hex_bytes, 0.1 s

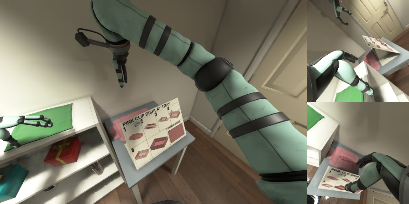R -113 176 350, 6 97 -25, -17 26 95, 60, tips 13 3 105, 18 76 106, 4 76 105. L -412 313 214, 20 96 18, -69 27 -68, 81, tips 13 10 103, 18 -89 104, 3 -90 105. Base. Head -9 35. Camera 1475, 1 61 79, 100 -2 0

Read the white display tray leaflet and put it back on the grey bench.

7EE8048008008008004108008008008008008008008008008077F0800800800800000800800800800800800800800800843724845800800
